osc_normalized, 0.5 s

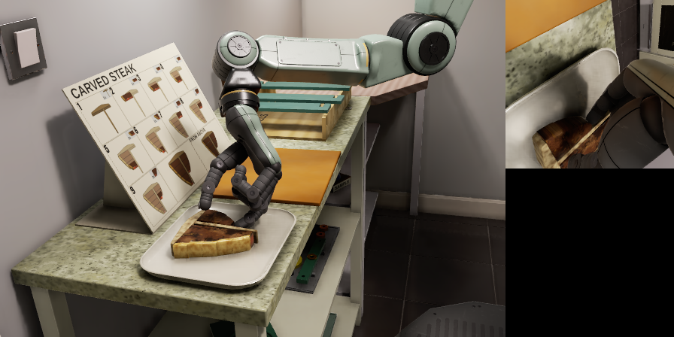R 487 435 44, 33 71 -62, -88 0 -47, 28, tips 19 24 149, 19 89 150, 8 53 86, -13 48 79. Camera 156 1116 437, 35 -85 -39, -93 -35 -7

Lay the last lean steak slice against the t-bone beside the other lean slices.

[-0.067, -0.030, 0.120, 0.000, 0.000, 0.000, 0.51, 0.000, 0.000, 0.000, 0.000, 0.000, 0.000, -0.004, -0.001, 0.025, 0.000, -0.001, 0.011]
